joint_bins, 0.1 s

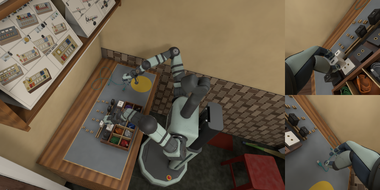R joints 149 52 36 118 51 5 -32, 503 -286 162, 1 1 -100, 100 -1 1, 11, tips 13 23 104, 13 57 105, 5 36 62, -8 33 56. L joints 143 2 31 111 27 3 6, 527 71 125, 1 0 -100, -100 7 -1, 17, tips 13 -26 104, 20 -55 106, 5 -55 105, -8 -36 47. Torso joints 638. Base. Camera 292 559 1224, 4 -59 -81, -97 -21 10

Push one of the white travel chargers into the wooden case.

128 128 128 128 128 128 128 37 128 128 128 128 128 128 128 128 128 128 128 128 127 128 128 129 128 129 129 7 128 128 128 128 128 128 128 128 128 128 128 128 128 128 128 128
